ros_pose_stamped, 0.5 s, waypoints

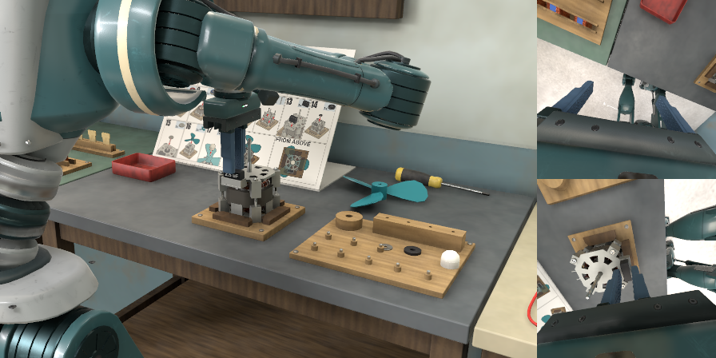R 327 -180 120, 0 -1 -100, -99 16 0, 19. L 320 200 245, 0 0 -100, 0 -100 0, 110. Base. Camera -601 -594 435, 89 33 -32, 35 -93 1
right_pose: {position: {x: 0.3274, y: -0.1805, z: 0.1201}, orientation: {x: 0.647, y: -0.763, z: 0.002, w: 0.001}}
right_gripper: {position: 0.0187}
left_pose: {position: {x: 0.3197, y: 0.2001, z: 0.2446}, orientation: {x: 1.000, y: 0.000, z: 0.000, w: 0.000}}
left_gripper: {position: 0.1100}
base: {forward: 0.0000, left: 0.0000, turn_left: 0.000}

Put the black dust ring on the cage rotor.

right_pose: {position: {x: 0.3262, y: -0.2441, z: 0.1933}, orientation: {x: 0.713, y: -0.701, z: 0.003, w: 0.000}}
right_gripper: {position: 0.0380}
left_pose: {position: {x: 0.3198, y: 0.1999, z: 0.2447}, orientation: {x: 1.000, y: 0.000, z: 0.000, w: 0.000}}
